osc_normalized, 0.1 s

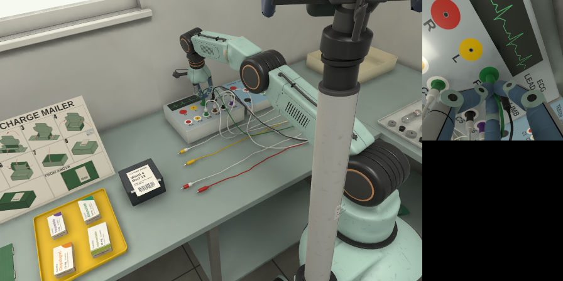R 698 42 121, 10 -12 -99, 50 -85 16, 2, tips 0 -6 147, 8 5 148, -9 5 148. Base. Camera -252 528 785, 67 -36 -65, -52 -85 -6

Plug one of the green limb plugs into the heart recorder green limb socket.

[-0.002, 0.000, -0.024, 0.000, 0.000, 0.000, 1.00, 0.000, 0.022, -0.011, -0.031, -0.018, -0.022, 0.031, -0.017, -0.016, 0.000, 0.000, 0.000]
